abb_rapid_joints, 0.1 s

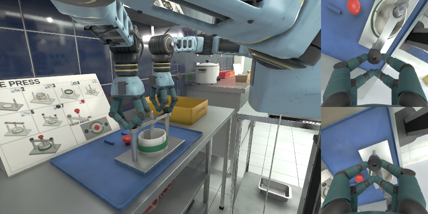R joints 98 15 -95 99 -83 85 106, 405 22 146, 0 0 -100, -92 39 0, 24, tips 18 -20 130, 19 20 130, -19 5 126, -19 -5 125. L joints 113 58 -113 122 -81 81 -97, 404 205 146, 0 0 -100, -93 -37 0, 24, tips 20 20 130, 19 -20 130, -19 -5 125, -19 5 125. Torso joints 686. Base. Camera 102 542 310, 50 -83 -25, -86 -51 -2
T_ROB_R: MoveAbsJ [97.7,14.5,-95.4,98.6,-83.1,85.5,106.3], vmax, fine, tool0;
T_ROB_R: g_MoveTo 23.7;
T_ROB_R: Set_thumb [17.6,-19.6,129.5];
T_ROB_R: Set_index [18.6,20.2,130.4];
T_ROB_R: Set_middle [-18.6,5.0,125.6];
T_ROB_R: Set_ring [-18.6,-4.6,125.3];
T_ROB_L: MoveAbsJ [113.4,57.6,-113.3,121.6,-81.2,80.8,-97.3], vmax, fine, tool0;
T_ROB_L: g_MoveTo 23.7;
T_ROB_L: Set_thumb [19.6,19.6,130.1];
T_ROB_L: Set_index [18.6,-20.3,130.4];
T_ROB_L: Set_middle [-18.6,-4.9,125.2];
T_ROB_L: Set_ring [-18.6,4.7,125.3];
Set_torso [686.2];
Set_base [0.0,0.0,0.0];

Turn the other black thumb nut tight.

T_ROB_R: MoveAbsJ [97.6,14.4,-95.5,98.6,-83.2,85.4,107.0], vmax, fine, tool0;
T_ROB_R: g_MoveTo 9.0;
T_ROB_R: Set_thumb [18.2,11.0,113.6];
T_ROB_R: Set_index [16.6,-24.7,99.3];
T_ROB_R: Set_middle [-18.6,-21.8,104.6];
T_ROB_R: Set_ring [-18.6,22.3,104.4];
T_ROB_L: MoveAbsJ [113.7,57.3,-113.9,121.2,-81.1,80.7,-102.7], vmax, fine, tool0;
T_ROB_L: g_MoveTo 9.3;
T_ROB_L: Set_thumb [18.4,-12.3,113.2];
T_ROB_L: Set_index [18.6,24.7,99.4];
T_ROB_L: Set_middle [-18.6,21.8,105.1];
T_ROB_L: Set_ring [-18.6,-23.0,104.4];
Set_torso [687.6];
Set_base [-0.1,0.0,0.0];
